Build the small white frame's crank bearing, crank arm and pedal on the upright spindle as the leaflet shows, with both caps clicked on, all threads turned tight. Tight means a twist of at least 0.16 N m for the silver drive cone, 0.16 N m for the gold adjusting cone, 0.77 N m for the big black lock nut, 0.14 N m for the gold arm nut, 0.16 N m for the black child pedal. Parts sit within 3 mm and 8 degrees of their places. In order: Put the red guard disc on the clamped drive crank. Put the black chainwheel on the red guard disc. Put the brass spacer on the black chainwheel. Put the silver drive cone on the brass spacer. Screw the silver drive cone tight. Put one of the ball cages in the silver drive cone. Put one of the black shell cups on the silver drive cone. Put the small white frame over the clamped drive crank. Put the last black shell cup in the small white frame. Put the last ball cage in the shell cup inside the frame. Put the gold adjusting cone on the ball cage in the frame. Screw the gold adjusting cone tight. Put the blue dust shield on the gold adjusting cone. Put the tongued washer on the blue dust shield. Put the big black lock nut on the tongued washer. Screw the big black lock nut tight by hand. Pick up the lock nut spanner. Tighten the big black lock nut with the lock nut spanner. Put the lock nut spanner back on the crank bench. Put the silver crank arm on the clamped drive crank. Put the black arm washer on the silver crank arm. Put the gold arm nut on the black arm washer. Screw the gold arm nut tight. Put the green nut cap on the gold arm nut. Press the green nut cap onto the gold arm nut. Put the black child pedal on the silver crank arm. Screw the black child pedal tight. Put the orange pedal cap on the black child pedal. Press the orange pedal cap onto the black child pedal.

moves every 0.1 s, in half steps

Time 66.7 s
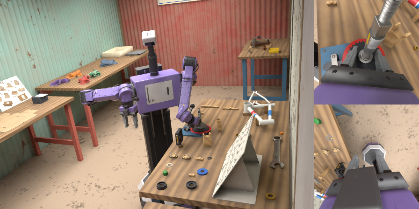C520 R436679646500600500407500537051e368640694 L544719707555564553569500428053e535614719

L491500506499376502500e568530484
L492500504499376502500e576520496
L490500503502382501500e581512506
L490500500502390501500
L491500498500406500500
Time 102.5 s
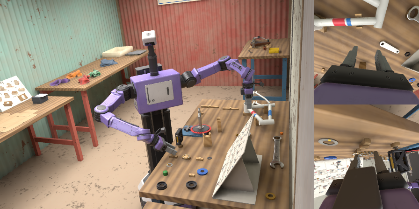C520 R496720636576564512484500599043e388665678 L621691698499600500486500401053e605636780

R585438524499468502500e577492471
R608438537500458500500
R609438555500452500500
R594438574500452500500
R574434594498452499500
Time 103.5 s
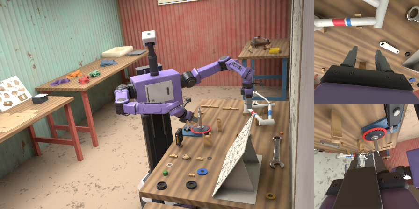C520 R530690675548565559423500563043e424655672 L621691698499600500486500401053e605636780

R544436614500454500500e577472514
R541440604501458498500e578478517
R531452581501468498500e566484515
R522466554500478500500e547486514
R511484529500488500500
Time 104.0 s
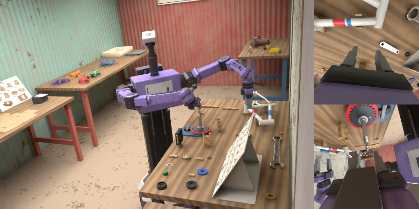C520 R538679694530565570408500540043e439650676 L621691698499600500486500401053e605636780

hold
hold
L500500500
hold
R500500503
R507504518502500501500
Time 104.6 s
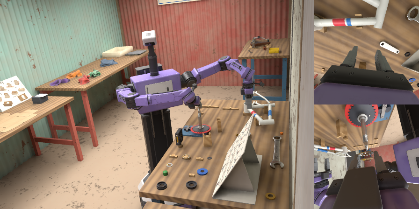C520 R538679695530565570408501539043e440649676 L621691698499600500486500401053e605636780

R513510535
R521514549
R521514551
R518516546
R515518537
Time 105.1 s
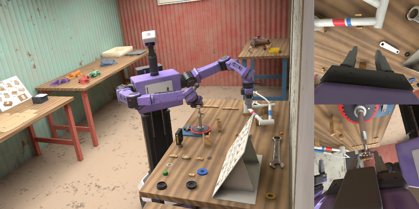C520 R542681705529564571408500539043e443650677 L622691698499600500486500401053e605636780

R509526522e507520500
R504532511
R502536504
R500536500
R500534500
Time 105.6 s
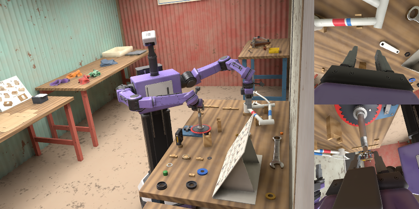C520 R544689708529564571408500539043e444654677 L621691698499600500486500401053e605636780

R499532502
R499540502
R500554500e504532501
R498572499e502544501
R500582500
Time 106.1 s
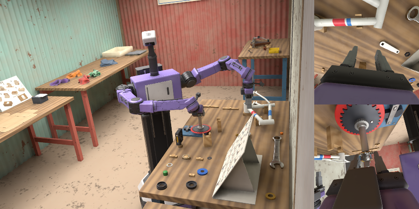C520 R543700708529564571408500538043e444660677 L621691698499600500486500401053e605636780

R500586500500500500500
R500580500
R500562500
R498542499
R500526500e502520504
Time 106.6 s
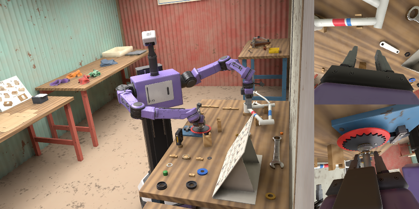C520 R543716708529564571408500538043e445667678 L621691698499600500486500401053e605636780

R500518500
R500510500
hold
hold
R500502500500500500514
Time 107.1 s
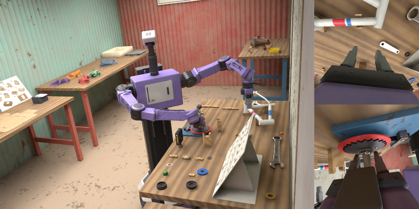C520 R543718708529564571408500538043e445669679 L621691698499600500486500401053e605635780

hold
hold
hold
R498496496
R494490488
R488476473
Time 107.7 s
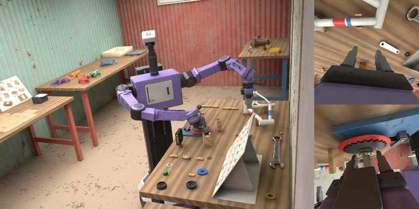C520 R543718707529564571408500538057e445669679 L621691698499600500486500401053e605635780

R483462457
R476454439500502500515
R471454425500508500500
R468460407500522500500e453484482
R464470389500534500500e433488482
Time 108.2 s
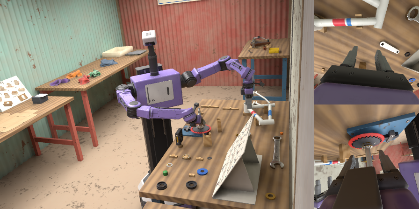C520 R538709692534564569410500544072e438664676 L622691698499600500486500401053e605635780

R457480372502546501500e426490481
R456484360502554501500e424488484
R455488355500558500500e426490489
R453490354498558499500e433488492
R449492356500558500500e437492497
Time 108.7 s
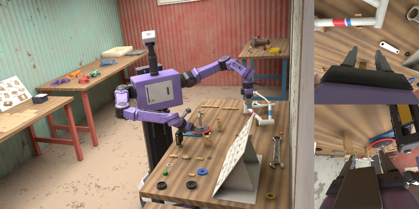C520 R529705664556564552432499574072e421661672 L621691698499600500486500401053e605636780

R444494359500556500500e443494499
R441500367500556500500e447494500
R436506370498556499500e445494503
R431508377500556500500e449496504
R424512382500554500500e450498507
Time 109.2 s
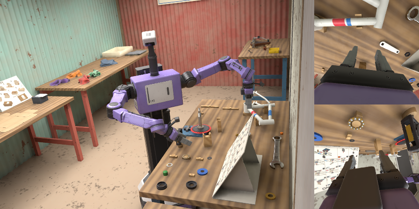C520 R513705629575564519476499597072e409660673 L621691698499600500486500401053e605636780

R419518388500554500500e451498508
R415524394499552502500e451502511
R411524399499552502500e458500508
R407528401500552500500 Le502502501
R406528403498552499500
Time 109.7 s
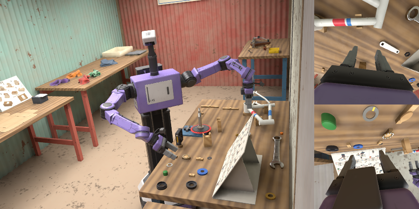C520 R493710604576564487518499598072e398660675 L621691698500600500486500401053e606635780

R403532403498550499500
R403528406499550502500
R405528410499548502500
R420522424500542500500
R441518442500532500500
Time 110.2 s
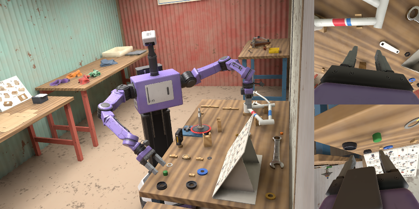C520 R472717583565564459554499584072e395660676 L621691698499600500486500401053e606636780

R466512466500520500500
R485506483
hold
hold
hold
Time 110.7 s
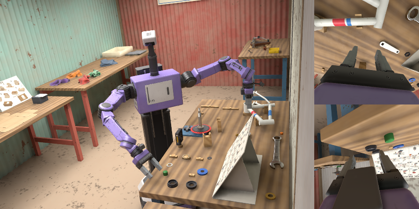C520 R467718578561564453561499579072e396660675 L621691698499600500486500401053e606636780

hold
B504500500
B515500500
B525500500
B527500500
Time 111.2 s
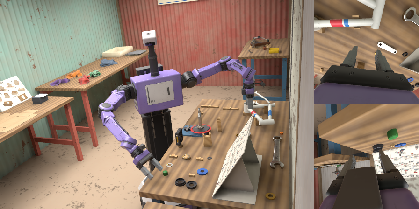C520 R468717575561564453561500579072e397660670 L622691695500600500486500401053e607636775

B517500500
hold
hold
hold
R499498502
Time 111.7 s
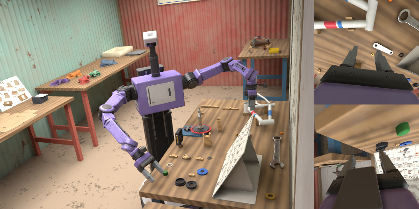C520 R470718569561564453561499579072e398660666 L624691689499600500486500401053e608636771

hold
hold
hold
hold
hold
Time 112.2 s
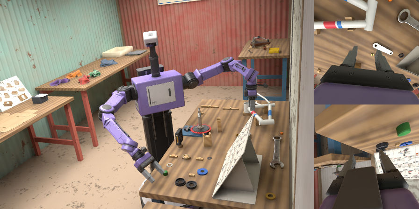C520 R470718569561564453561499579072e398660666 L624691689499600500486500401053e608636771

hold
hold
R513500503
R529498505
R557498508
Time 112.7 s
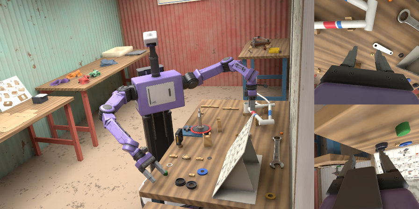C520 R472719569561564453561499579072e400660666 L624691689499600500486500401053e608636771

R580498508
R593500510
R593500510499500502500
R576498510
R551498506e535500497 Le500500500
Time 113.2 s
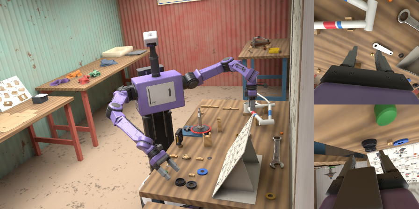C520 R491718571561564453561500579072e412657663 L624691688499600500486500401053e608636771

R525500504
hold
hold
hold
R501504498
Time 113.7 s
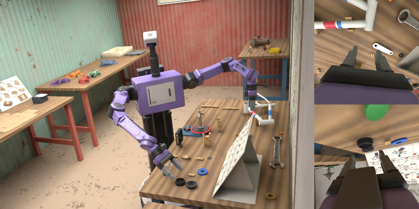C520 R495718572561564453561500579072e414658663 L624691688499600500486500401053e608636771

R505512496
R509524494
R513532493
R513538490
R514536488
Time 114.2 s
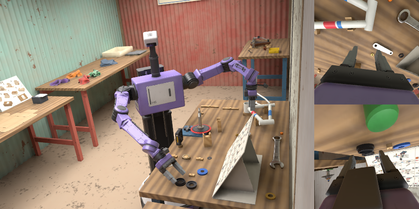C520 R497725570561564453561500579072e419663663 L624691688499600500486500401053e608636771

R512530491
R506522495
hold
hold
hold
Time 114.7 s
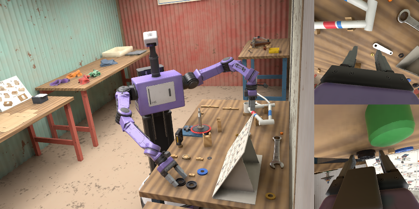C520 R498728569561564453561500579072e424668663 L624691688499600500486500401053e608636771

R500500500500500500460
R500500500500500500460
R502500501500500500460
R502500501500500500490
R500500500500500500490
R500500500500500500490
hold
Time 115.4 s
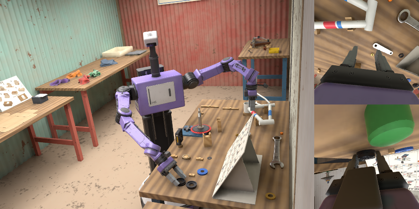C520 R498728569561564453561500579054e424668663 L624691688499600500486500401053e608636771

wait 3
R500488500
R502472504
R509454524500490500500
R518446552500478500500
R532444587500462500500e436470501
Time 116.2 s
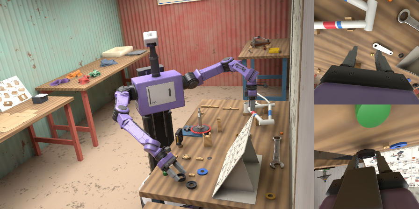C520 R500722573563564457557500582054e419662663 L624691688499600500486500401053e608636771

R543446616500450500500e439476501
R549448633500442500500e442486506
R550448639500440500500e455486506
R549450640501440498500
R547450639501440498500
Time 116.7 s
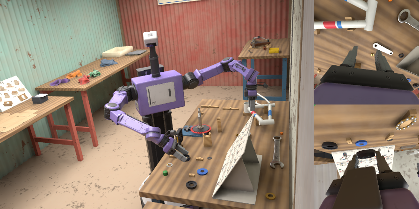C520 R510710602575564486518501598054e407657664 L624691688499600500486500401053e608636771

R547450639501440498500
R546450641500440500500e504494498
R544450640500438500500
R543450638500438500500
R542452640500440500500
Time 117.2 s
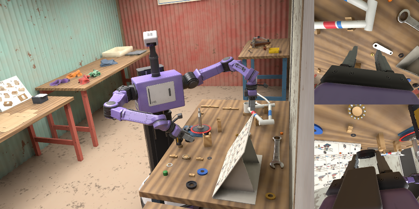C520 R521699634573564522471501596054e408654664 L624691688499600500486500401053e608636771

R542450640500440500500e538490496
R540450639500440500500e552494494
R538450638503440500500e561492496
R538450638503440500500e568484499
R537452636500440500500e576484503
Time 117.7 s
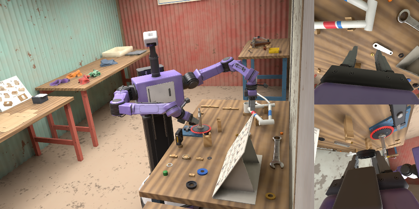C520 R530688665555564553431500572054e419651663 L624691688499600500486500401053e608636771

R536452631500442500500e582482508
R533454621500446500500e584484512
R526464595500458500500
R517474563501472498500
R506488532501486498500
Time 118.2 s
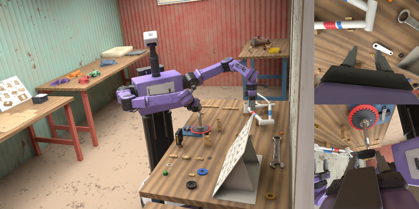C520 R537679690531565570409500541054e436648665 L624691689499600500486500401053e608636771

R501496511
hold
hold
hold
R508502519
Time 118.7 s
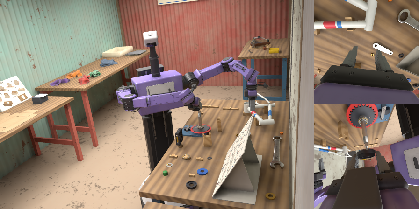C520 R537678692530564571408501539054e437648665 L624691688499600500486500401053e608636771

R515506537
R520510550
R520510553499498502500e519508505
R521512551e521506506
R521512549
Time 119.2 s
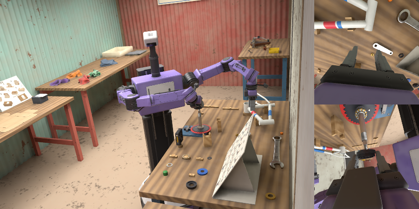C520 R542681703529565571407500538054e441648666 L624691688499600500486500401053e608636771

R516516538
R511522526
R505530514
R499534504
R500536500
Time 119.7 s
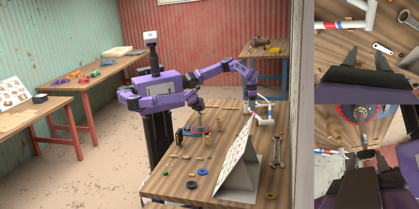C520 R544686708529565571407500538054e443650667 L624691688499600500486500401053e608636771

R498536499e504524498
R500534500
R500534500
R500550500
R500568500
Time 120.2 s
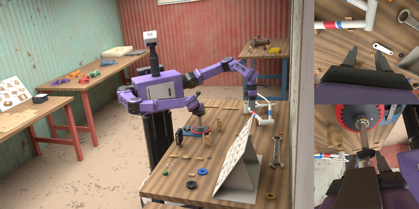C520 R544697708529565571407500538054e444655667 L624691688499600500486500401053e608636771

R500582500e506546502
R498586499e503548502
R498580499e502548504
R498566499
R499548502
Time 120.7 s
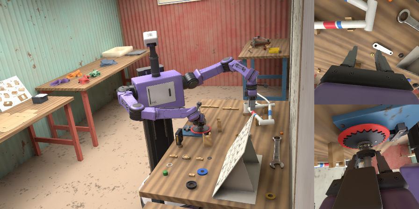C520 R543715707529564571407500538054e445665667 L624691688499600500486500401053e608636771

R499532502
R500516500
hold
hold
R500502500500500500514
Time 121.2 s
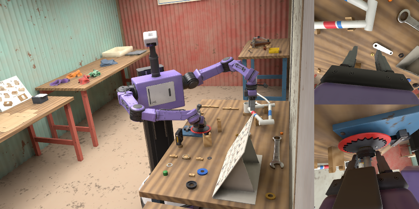C520 R543718708529564571408500538054e445667668 L624691689499600500486500401053e608636771

hold
hold
hold
R498498499 L498498499500498500495
R496492492 L490500493500490500500
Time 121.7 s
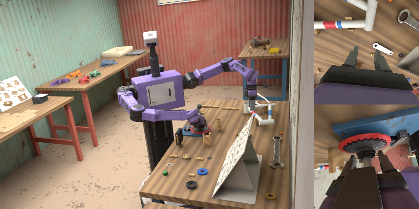C520 R543718708529564571408500538068e445667668 L624691688499600500487500401048e608636771

R492484481 L479502484500476500500
R486470466 L459504471500452500500
R479456451500498500480 L442504458500432500500
R475452441496490502500e489474494 L430504449500418500500
R472456438492476504500e513476503 L427504444500412500500
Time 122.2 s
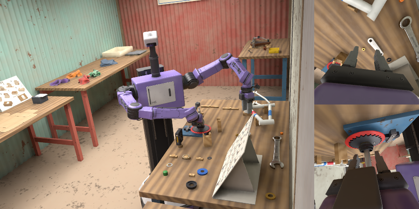C520 R539710698526566571406500535048e442662666 L613692680500600500533500406048e605628764

R472466438481454505500e546468515 L425506443500410500500e465446438
R475476438474434505500e577462531 L425506443500410500500e460450434
R476484436465418503500e594462544 L425508443500410500500e453456434
R477486435461408498500e594466552 L425506443500408500500e448454433
R477488432459404491500e578470550 L425506443500408500500e444458432
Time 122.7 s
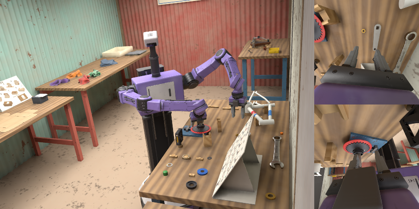C520 R534705684492580560401501485048e457655673 L597694668500600501584501446048e595616748

R479488429460402487500e554474538 L424504442497408500500
R483488427462404481500e528482519 L423504443497410500500
R487488427467404477500e503492502 L423504443499410502500
R490486427471404473500e475504483 L427504444500412500500
R493486430474404468500e457516470 L432504448500418500500
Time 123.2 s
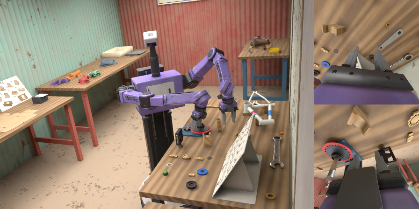C520 R530702666476596516446501416048e462652676 L578695653500600501597500522048e579609732

R497486432481404463500e448532463 L446504459500436500500
R500486434486404462500e441546465 L462502471499456502500e470500480
R500484437495404461500e443556472 L481502485499476502500e481500485
R501482440499406462500e450562480
R500484444506408462500e461558488
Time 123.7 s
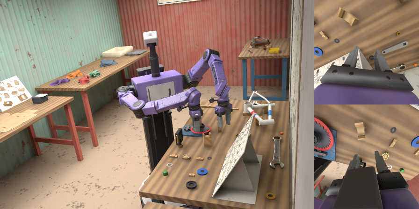C520 R530698651503600501520501402048e450662669 L572696648499600500588500548048e571608725

R498486450510414464500e476546495 L500498500
R498488463509432474500e492530501
R500492477508452483500e500514503
R500496490504474491500
hold
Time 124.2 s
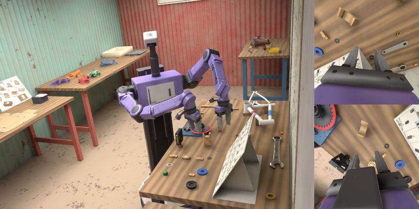C520 R530696644517598513559500419048e447669669 L572696648499600500588500548048e571608725

hold
hold
hold
B501500505
B504500514
B508500525
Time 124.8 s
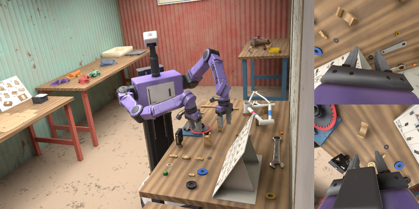C520 R532696645517598513561500420048e449669668 L573696649499600500587500549048e572608726

L504502501 B511500534
R506502499 B513501543
R504500501 B516501552
B519501559
L502500501 B520501565
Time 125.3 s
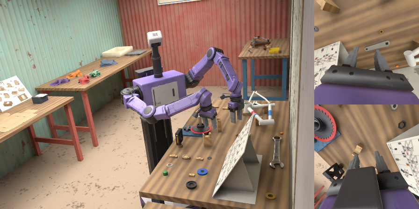C520 R552696648515598515571500430048e469668658 L592696659499600500579500561048e580608736

B522501571
R502500501 L502500501 B524502575
B525502579
L503500502 B525502581
B525502581
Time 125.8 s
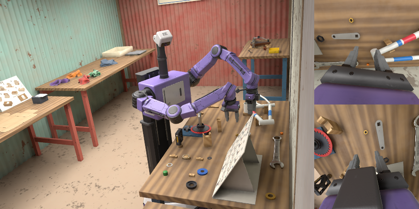C520 R591696665510598519589500455048e506668649 L626696687499600500557500582048e590608756

B525502581
B525502579
B524502576
B523502572
B521502567
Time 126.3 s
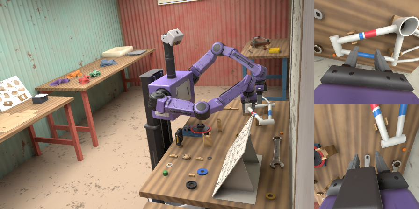C520 R621696691504598521598500483048e544668652 L648696723499600500531501595048e594608778

L497498500 B519501561
B517501554
L497498498 B515501546
R498500499 B512501538
L500500497 B509501528
